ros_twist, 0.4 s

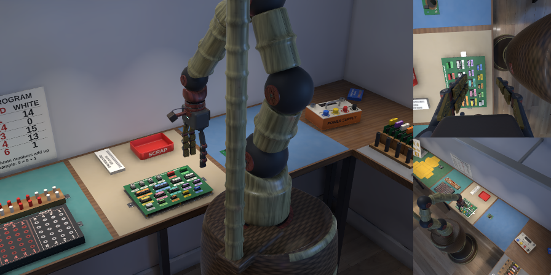R 347 -57 166, 0 1 -100, -96 27 0, 75. Base. Camera -608 888 990, 60 -63 -49, -73 -69 -1

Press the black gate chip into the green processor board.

twist: {linear: {x: -0.012, y: -0.021, z: 0.001}, angular: {x: 0.00, y: 0.00, z: 0.00}}
gripper: {position: 0.080}
cmd_vel: {linear: {x: 0.000, y: 0.000}, angular: {z: 0.000}}
